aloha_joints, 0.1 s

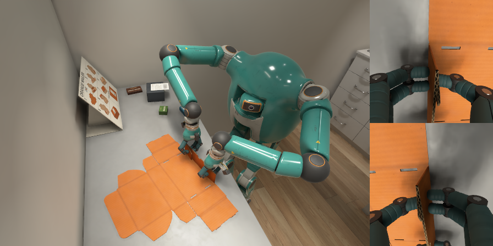R joints 113 47 -103 108 93 -57 -92, 448 -53 35, 9 9 -99, -99 11 -8, 5, tips 0 -21 130, 12 1 129, -12 2 129. L joints 85 50 -71 105 80 -79 -113, 468 88 23, 6 -11 -99, 99 -10 7, 5, tips 0 12 127, 12 -10 128, -12 -9 128. Torso joints 455. Base. Camera 906 429 831, -48 -56 -68, -77 64 2
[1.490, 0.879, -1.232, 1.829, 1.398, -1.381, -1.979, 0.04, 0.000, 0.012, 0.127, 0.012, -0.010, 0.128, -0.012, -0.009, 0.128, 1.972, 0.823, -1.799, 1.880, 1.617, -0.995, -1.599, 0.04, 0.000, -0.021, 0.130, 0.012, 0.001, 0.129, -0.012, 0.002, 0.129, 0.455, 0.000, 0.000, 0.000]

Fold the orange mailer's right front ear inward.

[1.478, 0.873, -1.243, 1.823, 1.388, -1.372, -1.989, 0.00, 0.000, 0.006, 0.125, 0.012, -0.006, 0.127, -0.012, -0.005, 0.127, 1.972, 0.822, -1.798, 1.874, 1.619, -0.995, -1.604, 0.00, 0.000, -0.019, 0.129, 0.012, -0.001, 0.128, -0.012, 0.000, 0.128, 0.454, 0.000, 0.000, 0.000]
